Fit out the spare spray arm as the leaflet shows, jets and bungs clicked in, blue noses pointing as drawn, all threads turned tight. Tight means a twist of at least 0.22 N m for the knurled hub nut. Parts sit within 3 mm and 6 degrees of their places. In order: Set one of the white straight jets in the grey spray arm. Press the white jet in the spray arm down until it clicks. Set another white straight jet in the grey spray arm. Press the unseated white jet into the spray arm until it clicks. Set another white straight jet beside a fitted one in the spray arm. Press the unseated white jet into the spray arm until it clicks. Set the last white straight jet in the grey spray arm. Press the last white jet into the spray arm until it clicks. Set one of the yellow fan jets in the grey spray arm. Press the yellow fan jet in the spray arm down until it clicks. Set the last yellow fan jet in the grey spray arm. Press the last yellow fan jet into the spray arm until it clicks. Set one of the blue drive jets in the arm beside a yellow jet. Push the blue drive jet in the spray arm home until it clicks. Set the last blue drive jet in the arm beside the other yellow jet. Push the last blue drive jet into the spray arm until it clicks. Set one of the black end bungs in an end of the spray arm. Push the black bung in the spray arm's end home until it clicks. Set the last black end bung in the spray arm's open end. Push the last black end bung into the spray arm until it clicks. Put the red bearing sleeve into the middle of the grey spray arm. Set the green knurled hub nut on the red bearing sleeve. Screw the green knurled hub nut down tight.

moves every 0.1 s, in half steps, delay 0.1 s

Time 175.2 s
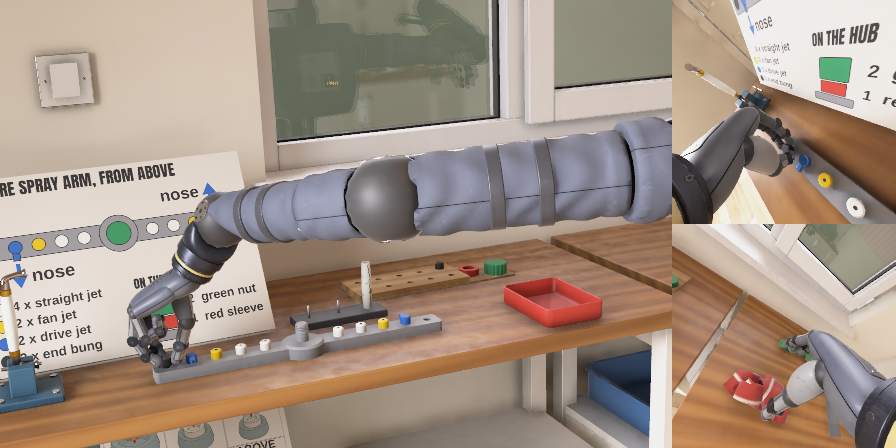C514 R664566628500600500482500598096t515488623i521606624m504606625r487607622l472604602e740551585 L433621556502600499599497488007t515466623i524445624m506443624r490458557l478458551e510556495

L494520503488502490500e504504548
L496520501493502493500
L497518500496500496500
hold
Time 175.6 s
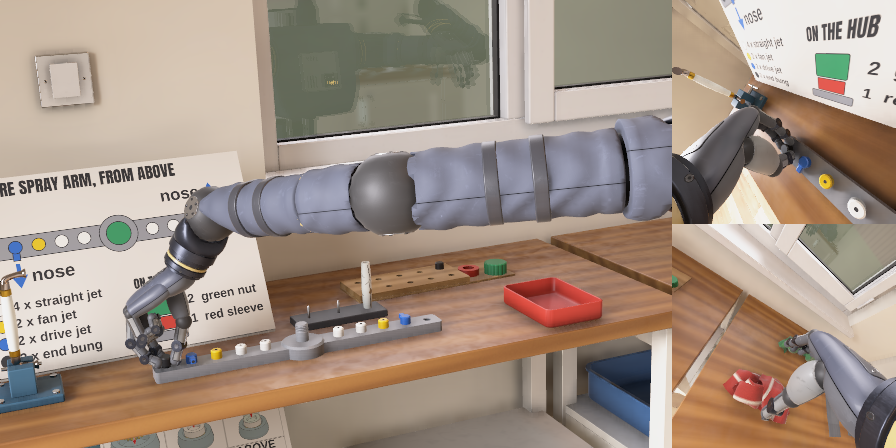C514 R664566628500600500482500598096t515488623i521606624m504606625r487607622l472604602e740550585 L432621556508599493599491488006t515466624i524446624m506444623r490458556l478458551e510556503

hold
L500518500
L500520500
L501522499
hold
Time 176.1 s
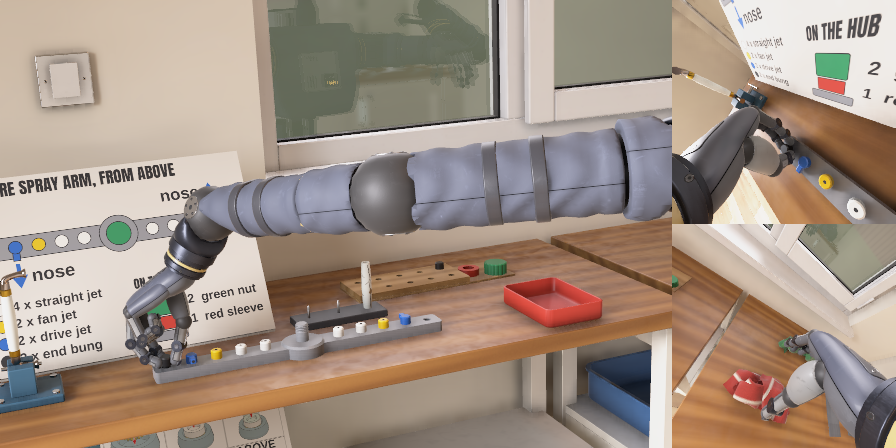C514 R664566628500600500482500598096t515488623i521606624m504606625r487607622l472604602e740550585 L432621556508599493599491488006t515466623i524446624m506444623r490458556l478458551e511556504

hold
L500516500t502481493i498507498r500499499
L500510500t502483494i498506498m500506498
L500504500t501485495i498505498
L500498500t501486495m500505498
